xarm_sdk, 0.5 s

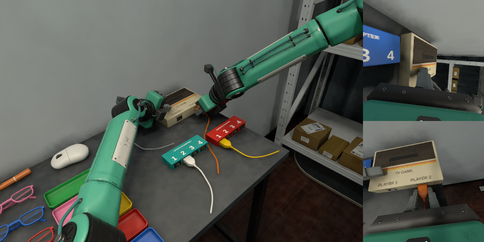R 718 -336 19, 63 0 -77, 0 -100 0, 24. L 783 -233 52, 30 -83 -48, -12 -53 84, 0. Camera 174 181 539, 63 -49 -60, -65 -76 -7
right.set_servo_cartesian([717.8, -336.2, 19.4, 179.7, -39.4, 0.1])
right.set_gripper_position(186)
left.set_servo_cartesian([782.9, -233.1, 52.0, 119.6, -14.6, 11.5])
left.set_gripper_position(0)

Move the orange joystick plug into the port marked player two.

right.set_servo_cartesian([712.9, -337.5, 41.5, 179.8, -40.1, 0.1])
right.set_gripper_position(356)
left.set_servo_cartesian([783.8, -233.5, 59.1, 123.0, -13.8, 10.4])
